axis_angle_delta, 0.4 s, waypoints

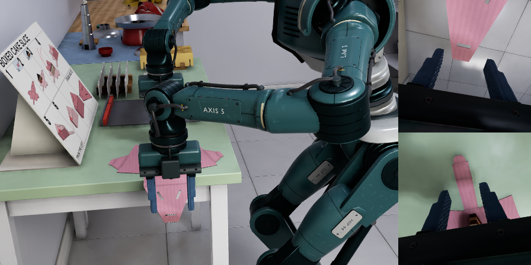R 441 -16 44, 0 0 -100, -99 -10 0, 42. L 398 382 33, 1 0 -100, -100 -9 -1, 59. Base. Camera 321 1264 555, 2 -92 -39, -100 -1 -4

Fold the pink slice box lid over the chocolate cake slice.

right position: 0.0 -0.2 -3.3; rotation: 0.33 -0.34 0.88 0.1
left position: 0.4 -0.1 -2.2; rotation: 0.00 -0.21 0.98 0.1; gripper: 5.6
base: 0.0 0.0 0.0
